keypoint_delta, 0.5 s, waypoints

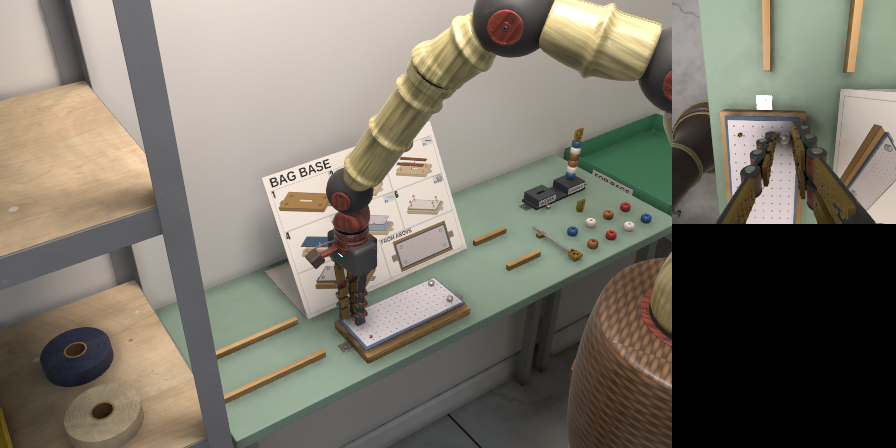R 1 924 1043, 1 100 -1, -58 1 82, 21. Base. Camera 975, -2 57 82, 100 4 0

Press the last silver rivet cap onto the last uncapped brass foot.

R533474522505500500493500502 B500500500
